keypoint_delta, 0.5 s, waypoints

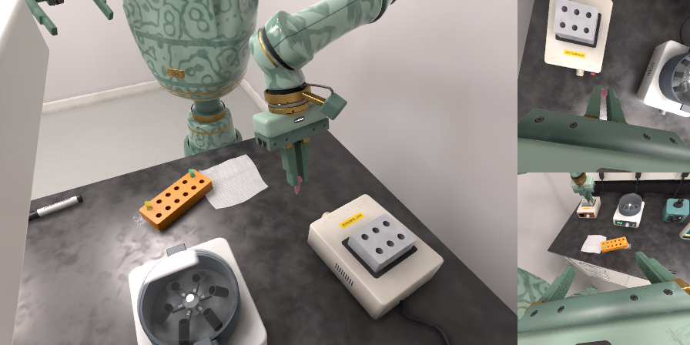R -365 206 673, 61 62 -50, -62 -2 -78, 110. L 60 374 382, 15 95 -26, -87 0 -50, 12. Camera 540, -1 69 72, 100 2 0

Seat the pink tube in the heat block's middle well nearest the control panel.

R500500500 L622505451505500500497500496
